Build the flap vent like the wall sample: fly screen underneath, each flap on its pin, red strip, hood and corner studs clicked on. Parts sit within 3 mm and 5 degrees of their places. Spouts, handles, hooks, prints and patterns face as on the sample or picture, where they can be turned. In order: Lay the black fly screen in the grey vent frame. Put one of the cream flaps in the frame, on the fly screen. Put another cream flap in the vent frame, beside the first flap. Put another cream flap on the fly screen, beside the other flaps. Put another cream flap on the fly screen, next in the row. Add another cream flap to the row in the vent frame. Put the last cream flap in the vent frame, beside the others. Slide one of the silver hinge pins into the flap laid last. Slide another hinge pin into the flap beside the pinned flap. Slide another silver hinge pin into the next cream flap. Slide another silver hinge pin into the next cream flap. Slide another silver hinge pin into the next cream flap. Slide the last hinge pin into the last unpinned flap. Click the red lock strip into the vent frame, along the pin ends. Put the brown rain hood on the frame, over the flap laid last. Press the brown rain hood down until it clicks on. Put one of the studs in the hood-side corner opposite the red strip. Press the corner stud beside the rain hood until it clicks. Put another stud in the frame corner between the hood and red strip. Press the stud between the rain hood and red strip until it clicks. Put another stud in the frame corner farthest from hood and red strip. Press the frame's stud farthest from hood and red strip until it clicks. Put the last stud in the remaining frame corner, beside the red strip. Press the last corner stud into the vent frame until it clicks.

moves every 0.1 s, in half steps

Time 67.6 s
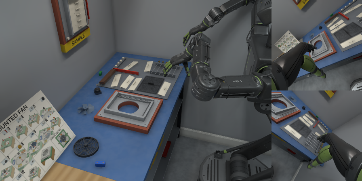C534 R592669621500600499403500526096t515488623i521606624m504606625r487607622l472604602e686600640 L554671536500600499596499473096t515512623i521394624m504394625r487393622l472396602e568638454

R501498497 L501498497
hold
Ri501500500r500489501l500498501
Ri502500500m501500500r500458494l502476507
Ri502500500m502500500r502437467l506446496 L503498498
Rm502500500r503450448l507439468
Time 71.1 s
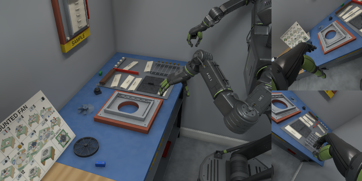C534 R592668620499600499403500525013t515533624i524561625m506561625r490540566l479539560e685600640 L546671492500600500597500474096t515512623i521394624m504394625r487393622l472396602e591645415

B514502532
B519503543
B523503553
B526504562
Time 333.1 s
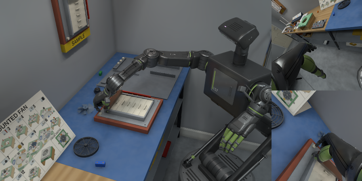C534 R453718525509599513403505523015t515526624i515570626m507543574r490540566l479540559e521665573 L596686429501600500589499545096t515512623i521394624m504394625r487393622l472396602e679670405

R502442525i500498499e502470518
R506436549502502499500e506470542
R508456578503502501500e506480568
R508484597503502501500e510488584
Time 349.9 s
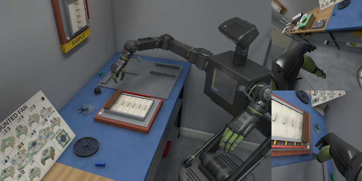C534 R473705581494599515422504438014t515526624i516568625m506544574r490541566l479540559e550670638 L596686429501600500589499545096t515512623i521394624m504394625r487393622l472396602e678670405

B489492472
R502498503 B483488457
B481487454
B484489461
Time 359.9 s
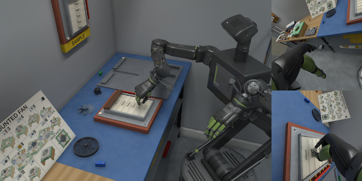C534 R507711526482595524416497446005t516532624i516560625m507545563r490542556l478542550e535665605 L586686444501600500595499531096t515512623i521394624m504394625r487393622l472396602e664670408

R524494398500488500500
R523502404500488500500
R521518412498488501500
R516530437498492501500
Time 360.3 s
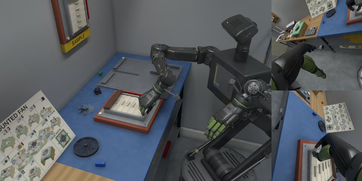C534 R512712504480595522422497438005t516532624i516560625m507545563r490542556l478542550e533665586 L586686444501600500595499531096t515512623i521394624m504394625r487393622l472396602e664670408

R509538470
R505530492498498501500
R501514502
hold
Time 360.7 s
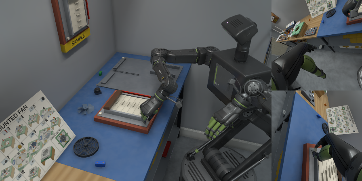C534 R513718500479595521423497437005t516532624i516560625m507545563r490542556l478542550e533669582 L586686444501600500595499531096t515512623i521394624m504394625r487393622l472396602e664670408

hold
hold
R501498502
hold
R502498506
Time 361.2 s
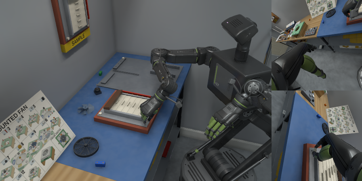C534 R513718500479595521423497437005t516532624i516560625m507545563r490542556l478542550e533669582 L586686444501600500595499531096t515512623i521394624m504394625r487393622l472396602e664670408

hold
hold
hold
R501502504
R501506504
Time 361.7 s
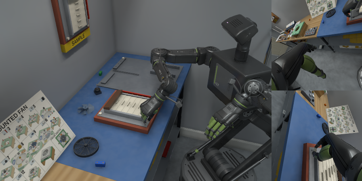C534 R513718500479595521423497437005t516532624i516560625m507545563r490542556l478542550e533669583 L586686444501600500595499531096t515512623i521394624m504394625r487393622l472396602e664670408

R499508506
R498506504501500502500
R498502504
R499500503
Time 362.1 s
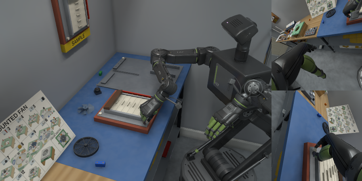C534 R512720501478595522423497437005t516532624i516560625m507545563r490542556l478542550e533670583 L586686444501600500595499531096t515512623i521394624m504394625r487393622l472396602e664670408

R499500503
hold
hold
hold
R498498504
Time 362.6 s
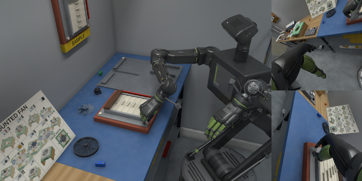C534 R512720501478595522423497437005t516532624i516560625m507545563r490542556l478542550e533670583 L586686444501600500595499531096t515512623i521394624m504394625r487393622l472396602e664670408

R495500503
R495502503
R497502502
R498502504
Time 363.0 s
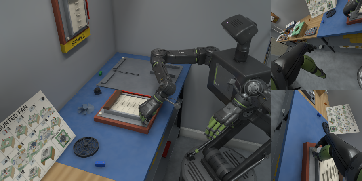C534 R511721501478595522423497437005t516532624i516560625m507545563r490542556l478542550e533670583 L586686444501600500595499531096t515512623i521394624m504394625r487393622l472396602e664670408

R498502504
hold
R501500502
R501502502
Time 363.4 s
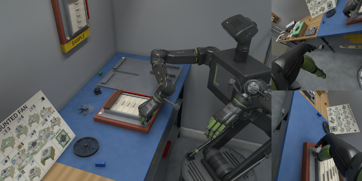C534 R510722501478595522423497437005t516532624i516560625m507545563r490542556l478542550e533671583 L586686444501600500595499531096t515512623i521394624m504394625r487393622l472396602e664670408

R503502501e501492497
R502502503e501492497
R502500503e500498500
R502502503e500504500
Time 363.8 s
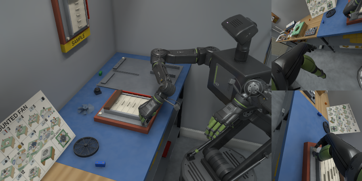C534 R510723501478595522423497437005t516532624i516560625m507545563r490542556l478542550e533670583 L586686444501600500595499531096t515512623i521394624m504394625r487393622l472396602e664670408

R501500502
hold
hold
Rt500508498i501491498
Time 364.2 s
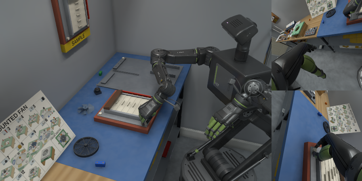C534 R510723501478595522423497437005t516532624i516560625m507545563r490542556l478542550e533670583 L586686444501600500595499531096t515512623i521394624m504394625r487393622l472396602e664670408

R501500502t500503499i500497499
R501496502t500499500i500501500
R502490503t500497500i500503500
R502484503t500495500i500505500
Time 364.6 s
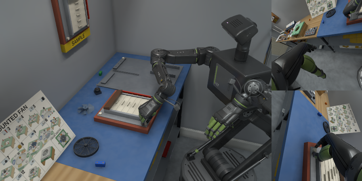C534 R511722501478595522423497437008t515530624i515562626m507545563r490542556l478542550e533670583 L586686444501600500595499531096t515512623i521394624m504394625r487393622l472396602e664670408

R502482503499502498500t500495500i500506499m500498503r500500503l500498504
R508482509495502489500t500497500m500499503r500499504l500499503
R513484516491502482500m500499508r500498507l501498505
R515492519490502478500m500499507r500499504l501499502
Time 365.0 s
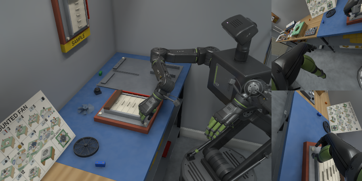C534 R512719502485597519422500438014t515526624i515568625m507544567r490541560l478540554e533669586 L586686444501600500595499531096t515512623i521394624m504394625r487393622l472396602e664670408

R514500517491502479500m500500503r500500503l500500502
R511508510m500500502r500500502l500500502
R505512504498500497500m500500502r500500502
R501514502r500500502
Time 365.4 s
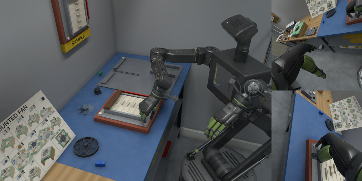C534 R515720504494599515422505438014t515526624i515568625m507543571r490541564l478540557e533671590 L586686444501600500595499531096t515512623i521394624m504394625r487393622l472396602e664670408

R501520502i500500501m500500502r500500502l500500502
R502526503m499501502
R503532505r500499501
R503536505i500502502l501500501
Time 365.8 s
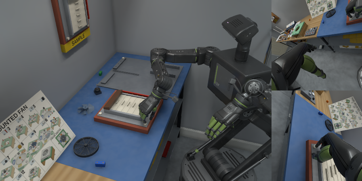C534 R514721504493599513421502438013t515526624i515565624m506543574r490541566l478540559e533672590 L587686445500600500595500531096t515512623i521394624m504394625r487393622l472396602e664670408

R503542505
R504544507i500504502
hold
R505540508i500506502
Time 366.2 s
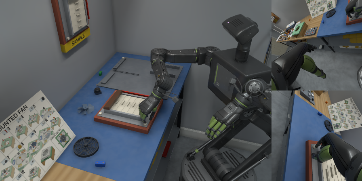C534 R514721504491599512421500438013t515526624i515564624m506544574r490540566l479539560e533673590 L587686445500600500595500531096t515512623i521394624m504394625r487393622l472396602e664670408

R504532507i500507503
R504524507i500507503
R504514507i500507502
R502506506i500507501
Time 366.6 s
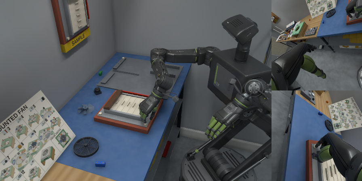C534 R515720504493599513421502438014t515526624i515567626m506544575r490540566l479539560e533672590 L587686444500600500595500531096t515512623i521394624m504394625r487393622l472396602e664670408

R501500504i500506501e501488497
R499500503e500490493
hold
hold
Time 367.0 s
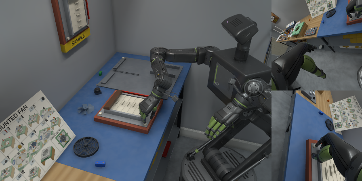C534 R515720504495599515422505438016t515526624i515570627m506544575r490540566l479539560e533671590 L586686444500600500595499531096t515512623i521394624m504394625r487393622l472396602e664670409

hold
R501482504i500502499
R499464510i500501499
R492458539501506502500i500498499
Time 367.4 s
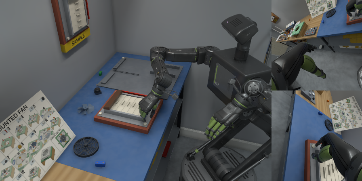C534 R515717505495599515422505438016t515526624i515571626m506544575r490540566l479539560e533669591 L586686444501600500595499531096t515512623i521394624m504394625r487393622l472396602e664670409

R485464572501512502500i500497499
R481478596501514502500
R481494606503514501500i500498500e514496584
R479500607503516501500e520496585
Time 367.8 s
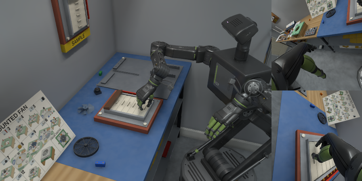C534 R511712524495599517416505446015t515526624i516568625m506544575r490540566l479539560e535667606 L586686445501600500595499531096t515512623i521394624m504394625r487393622l472396602e664670408

R479500607504516502500e524502585
R479500607504516502500e530504586
R479502607503516501500e535504582
R479502607503516501500e539506577
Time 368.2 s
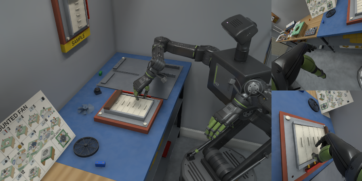C534 R506713547496598519410505457015t515526624i516568626m506544575r490540566l479539560e541668625 L586686444501600500595499531096t515512623i521394624m504394625r487393622l472396602e664670408

R479500607504516502500e543502573
R477502608504516502500
R479500607501516502500
R479500607503516501500
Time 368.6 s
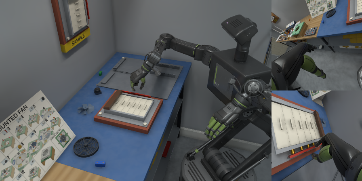C534 R501713570497598521405504468015t515526624i516568626m506544575r490540566l479539560e551669641 L586686445500600500595499531096t515512623i521394624m504394625r487393622l472396602e664671408

R479502607503516501500
R478502605504516502500
R478500605504516502500
R478500605503516501500
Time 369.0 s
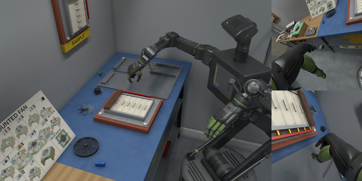C534 R496714594499597523402503480015t515526624i516568626m506544575r490540566l479539560e562672652 L586686445500600500595499531096t515512623i521394624m504394625r487393622l472396602e664671408

R476502606501516502500e549500535
R476502606502516503500
R478500605504516502500
R481502606504516502500
